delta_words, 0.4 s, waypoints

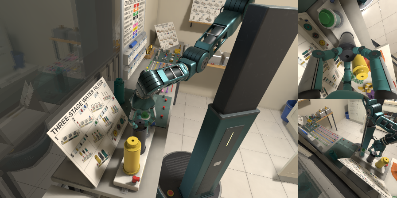R 10 500 552, 1 100 0, 29 0 -96, 33, tips 0 -24 151, 20 12 152, -24 14 152. Base. Camera 697, 5 56 82, 100 -9 0

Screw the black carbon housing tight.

R up 2 ccw 4 open 6t500496500i503502500m498502501 B499500500
